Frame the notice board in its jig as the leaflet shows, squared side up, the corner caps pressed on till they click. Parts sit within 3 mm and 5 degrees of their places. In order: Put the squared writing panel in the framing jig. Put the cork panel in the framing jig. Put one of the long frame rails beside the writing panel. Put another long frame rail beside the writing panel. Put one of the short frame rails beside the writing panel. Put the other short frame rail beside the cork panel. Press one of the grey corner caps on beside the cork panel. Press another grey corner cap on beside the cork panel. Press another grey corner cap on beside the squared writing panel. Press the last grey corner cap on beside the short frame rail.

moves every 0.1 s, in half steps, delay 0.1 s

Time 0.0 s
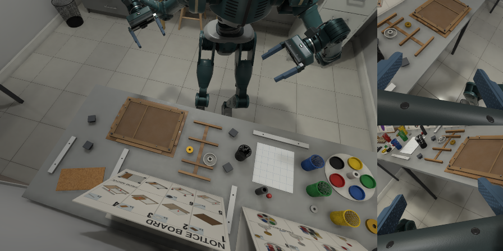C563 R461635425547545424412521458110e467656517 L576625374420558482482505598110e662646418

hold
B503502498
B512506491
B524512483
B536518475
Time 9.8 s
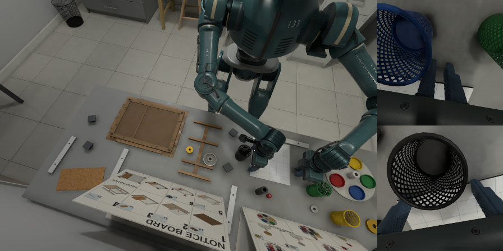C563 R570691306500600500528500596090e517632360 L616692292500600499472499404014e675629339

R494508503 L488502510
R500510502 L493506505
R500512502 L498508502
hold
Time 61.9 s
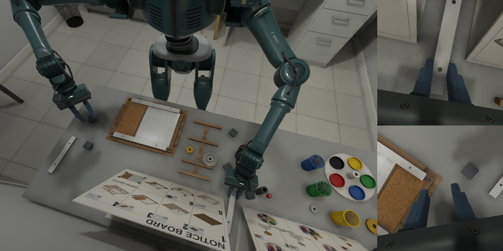C563 R401657338521591463413500450034e356588422 L545691268488589457404500528021e582609352

L500456500
L500442500
L500438500
L500438500
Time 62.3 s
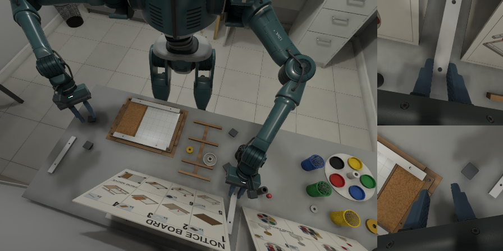C563 R401657338521591463413500450034e356588422 L545683268488589456404501528021e586605352

L500440500
L498438500
L500438500e513468502
L500434500e510466500
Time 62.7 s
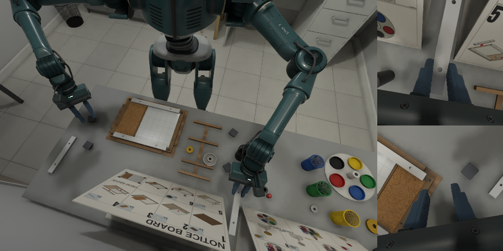C563 R401657338521591463413500450034e356588422 L545669268488589456404501528021e589598353

L500426500e513464504
L498412500e511460502
L498400502
L495396507
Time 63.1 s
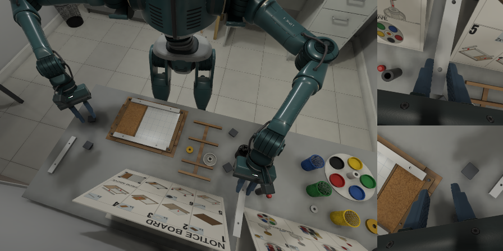C563 R401657338521591463413500450034e356588422 L545653268488589456404501528021e592590354

L488398514
L478400526
L472408538
L464418549
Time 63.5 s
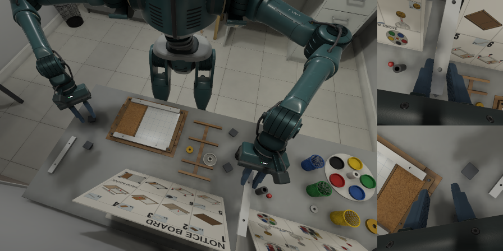C563 R401657338521591463413500450034e356588422 L542630271488589456404500528021e594581355

L454430561
L448446570
L445460577e499472504
L440472582e496472503
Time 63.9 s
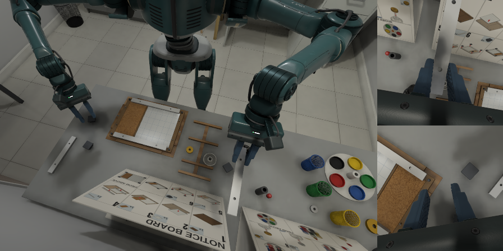C563 R401657338521591463413500450034e356588422 L533614284488589456404501528021e596575357

L438484584
L438496584
L436504585
L438516584500500500500
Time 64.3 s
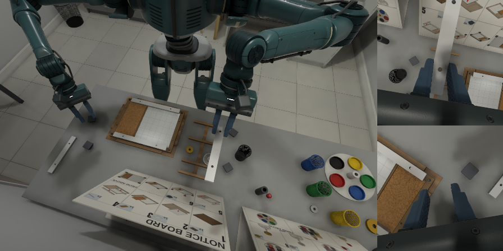C563 R401657338521591463413500450034e356588422 L519610303488589456404501528021e594570357

L441528580
L444544575
L448558572e457506473
L456572561e457516473
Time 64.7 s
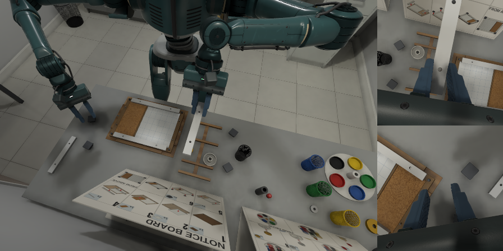C563 R401657338521591463413500450034e356588422 L506616321488589456404501528021e587570352

L463582551e452532472
L469590544e455542474
L474594537500500500500e461548477
L479598530e460554481
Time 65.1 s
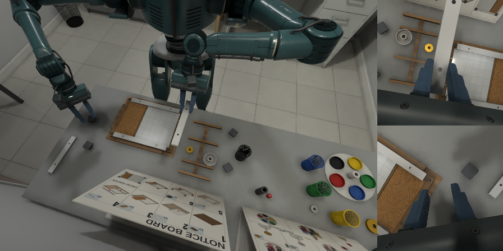C563 R401657338521591463413500450034e356588422 L497634332488589456404501528021e578575346

L484602523
L489604518
L492606514
L494602509e480560500
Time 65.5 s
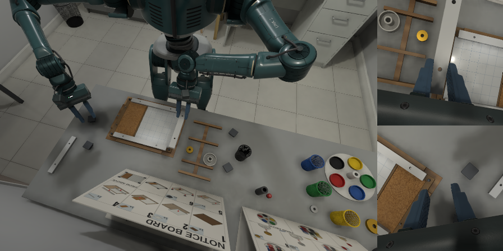C563 R401657338521591463413500450034e356588422 L493656338488589456404501527021e570589343

L495598507e478554502
L499582504
L500560502
L500532502
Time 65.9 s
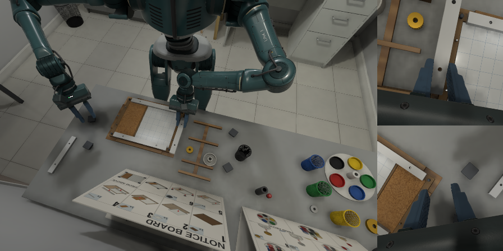C563 R401657338521591463413500450034e356588422 L492677339488589456404501528021e566602343

hold
L500500500
hold
L500500502
L497500515
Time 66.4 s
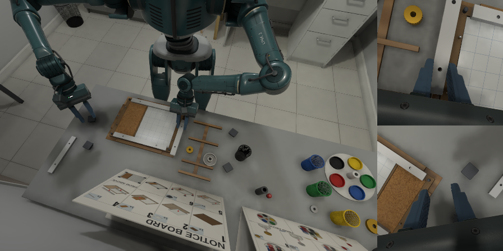C563 R401657338521591463413500450034e356588422 L492681339488589456404501528021e566605344

L491502528
L490504534
L490506534
L490504534
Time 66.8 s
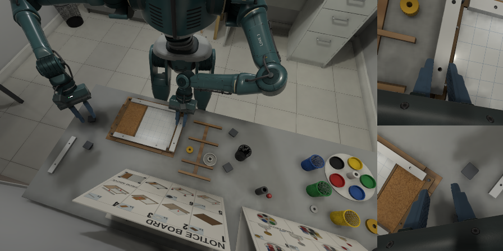C563 R401657338521591463413500450034e356588422 L491682344488589456404501528021e564607344

L490504532e476512500
L495508519e482508501
L499512506e492506501
L500514500
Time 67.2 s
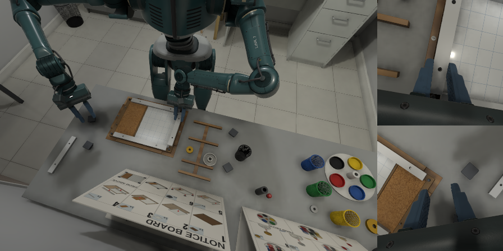C563 R401657338521591463413500450034e356588422 L489683351488589456404501528021e560610344

L500514500
L500508500
hold
hold
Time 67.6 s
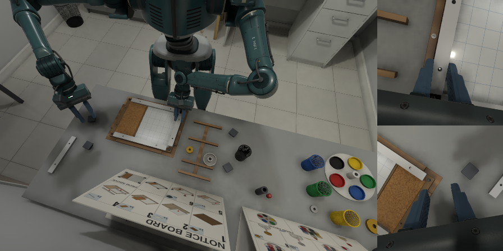C563 R401657338521591463413500450034e356588422 L489686351488589456404501528021e559611345

L500502500
L500506500500498500513
hold
hold
hold
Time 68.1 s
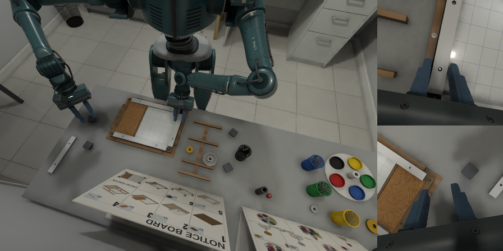C563 R401657338521591463413500450034e356588422 L489687351488589456404501527031e559612345

hold
hold
R486508488500508500508 L502478500
R469516473500518500500 L506454497500498500500
R456526461500526500500 L530446486500486500500
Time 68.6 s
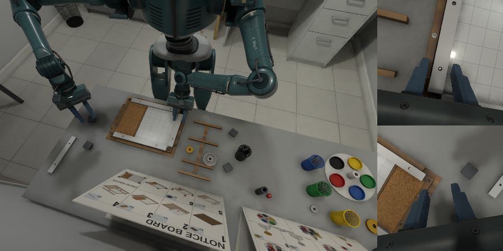C563 R400658337520591463412500452035e356588422 L489685351488589456404501527034e559611345

R445530453500532500500 L559450477502474500500e551464501
R440532448500536500500e505504462 L582466469502470500500e573464509
R437534446500536502500 L593482465500470500500
R437532444500536502500 L599486464502470500500
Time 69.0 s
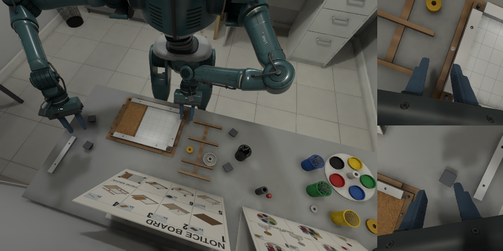C563 R389664327511591460403500474042e357590415 L501674346495589455401500511034e570603345

R437534446500536500500 L599480464502468500500
R438532448498536500500 L593476465500470500500e578466539
R437534446500538500500 L595472462500470498500e575464543
R437530446500536502500 L595472464502470498500e572468550
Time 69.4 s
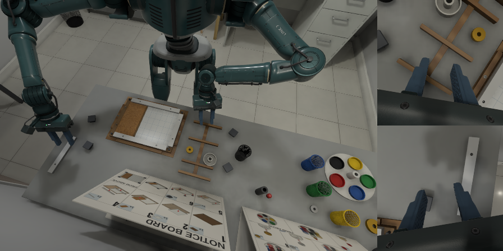C563 R375671315500591458400500501042e359593405 L522670338505590456401500488034e590597353

R440526448500534502500 L595472464502468500500e567466553
R452524460500528500500 L595472464502468500500
R469522473498522500500 L595472464502470500500
R483512485 L593472465500470500500
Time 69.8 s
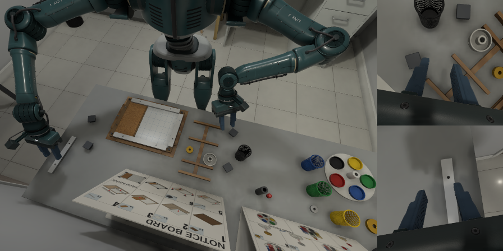C563 R363678304490591460403500526042e364597394 L543664331515590460406500465034e605590365

R495502495500504502500 L589474466500472500500
R500500500 L572478471500476500500
R500500500500500500500 L553484478500482500500
L528490489500490500500
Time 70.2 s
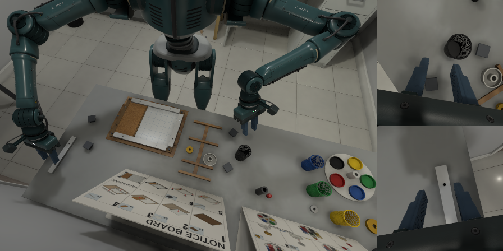C563 R361679302487591461405500531042e366598392 L562658324523591464415500447034e614588377

hold
L502500500
hold
R500502500500500500492
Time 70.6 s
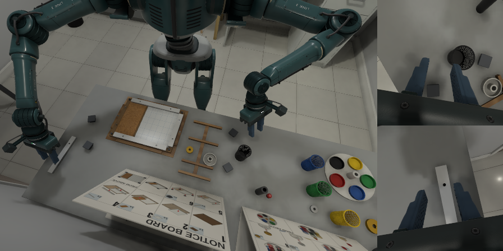C563 R361679302487591461405500531042e366598392 L566657322524591465418500443034e615587378

R499514504
R497530509
R496540511500502500500
R497542509
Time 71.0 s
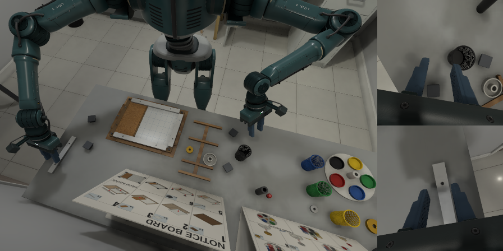C563 R360683303487591461405500531034e366599392 L566657322524591465418500443034e615587379

R499538506
R498530502
R500516500
hold
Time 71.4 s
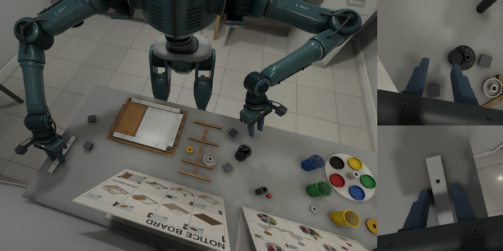C563 R360691304487591461405500532034e367603391 L566657322524591465418500443034e615587378

hold
R500500500500500500466
hold
hold
hold
